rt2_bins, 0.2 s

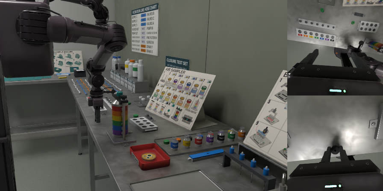R 350 103 26, 0 0 -100, -12 -99 0, 27. L 435 272 365, 0 0 -100, 0 -100 0, 110. Base. Camera 22 -1150 454, 42 88 -23, 90 -43 1

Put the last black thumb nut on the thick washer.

0 131 119 152 128 128 140 255 128 128 128 128 128 128 0 128 128 128
